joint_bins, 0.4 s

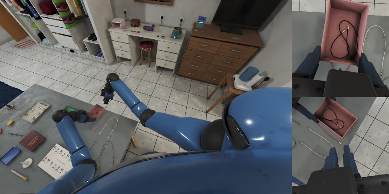R joints -25 37 73 26 -96 -59, 585 128 203, 0 47 -88, 100 0 0, 16. L joints 18 11 97 24 -97 -61, 544 275 114, 29 -33 -90, -74 -67 0, 78. Torso joints 715. Base. Camera 98 -22 850, 54 -18 -82, -32 -95 0

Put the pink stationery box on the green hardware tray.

128 128 128 128 128 128 43 130 130 124 114 149 173 190 128 128 128 128
